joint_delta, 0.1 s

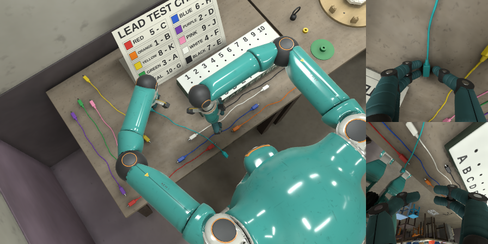R joints 97 30 -75 98 97 -104 125, 365 -30 127, -20 -28 -94, 82 -57 0, 24, tips 0 -21 130, 12 20 131, -12 20 131. L joints 88 37 -78 66 82 -76 -14, 589 134 17, 4 3 -100, -47 88 0, 21, tips 0 20 145, 12 -18 146, -12 -19 146. Torso joints 455. Base. Camera 99 318 1351, 26 -18 -95, -59 -81 0

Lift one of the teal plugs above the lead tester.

R500500500500500500500499t500500500i500500500m500500500 L495507504510499510501503t500502501i500498500m500499500
